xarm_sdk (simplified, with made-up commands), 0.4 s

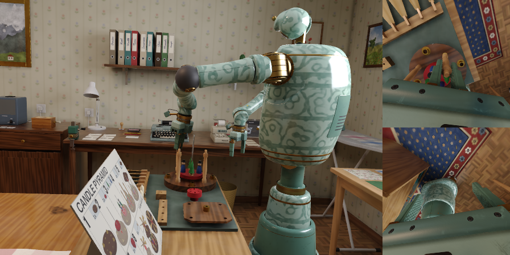R 370 -173 86, 0 1 -100, 0 -100 -1, 110. L 433 264 171, 17 2 -99, 8 -100 0, 19. Base. Camera -486 1351 483, 61 -78 -15, -78 -62 5
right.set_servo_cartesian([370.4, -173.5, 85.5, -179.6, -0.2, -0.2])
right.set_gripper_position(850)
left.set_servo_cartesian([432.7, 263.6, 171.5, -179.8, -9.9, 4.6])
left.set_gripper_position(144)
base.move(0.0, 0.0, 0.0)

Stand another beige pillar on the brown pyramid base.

right.set_servo_cartesian([370.4, -173.4, 85.6, -179.7, -0.1, -0.2])
left.set_servo_cartesian([432.9, 263.2, 163.5, -179.8, -9.9, 4.6])
left.set_gripper_position(0)
